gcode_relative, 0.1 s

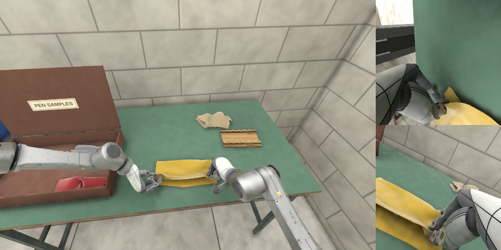R 491 -153 863, 18 22 -96, 98 1 19, 0, tips 17 41 135, 27 51 135, 3 51 135, -11 47 60. L 502 74 859, 36 -79 -50, 82 0 58, 0, tips 18 -46 134, 28 -53 135, 4 -47 133, -11 -47 60. Base. Camera 133 -10 1509, 72 -9 -69, -12 -99 0

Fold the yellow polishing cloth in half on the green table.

T1 G91 G1 X-1.2 Y0.2 Z-1.9 A-0.3 B-0.4 C0.1 S0.0
T2 G91 G1 X-0.8 Y-0.2 Z-2.4
